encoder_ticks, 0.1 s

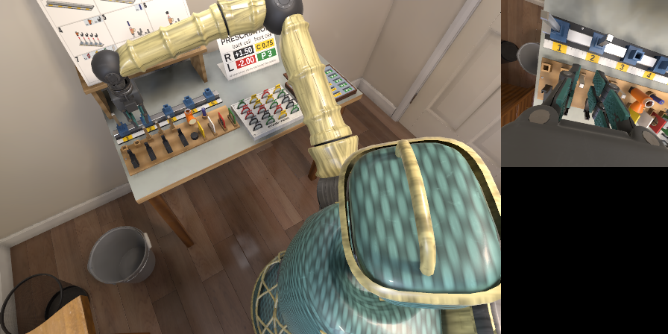R joints 138 46 43 97 113 79 -98, 774 -353 115, 9 -10 -99, -72 -70 0, 25. Torso joints 407. Base. Camera 232 148 817, 14 -49 -86, -97 -26 -1
3619,2568,2543,3150,3332,2942,936,25,407,0,0,2048

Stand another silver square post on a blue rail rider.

3615,2569,2542,3152,3330,2937,938,25,407,0,0,2048
